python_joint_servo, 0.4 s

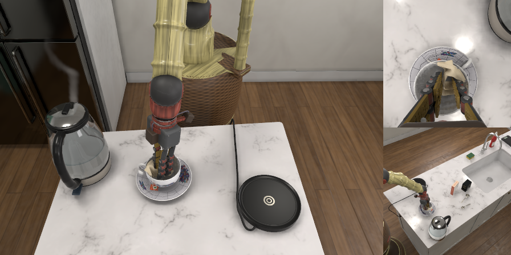R joints -36 17 26 101 -11 30 53, 495 311 53, 15 -1 -99, -13 -99 -1, 22. Torso joints 280. Camera 833 767 788, -51 -49 -71, -70 72 0
arm.servo_j([-0.637, 0.290, 0.455, 1.770, -0.193, 0.518, 0.927])
arm.gripper.move(0.022)
torso.move(0.280)

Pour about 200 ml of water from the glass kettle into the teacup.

arm.servo_j([-0.637, 0.259, 0.435, 1.776, -0.179, 0.564, 0.910])
arm.gripper.move(0.046)
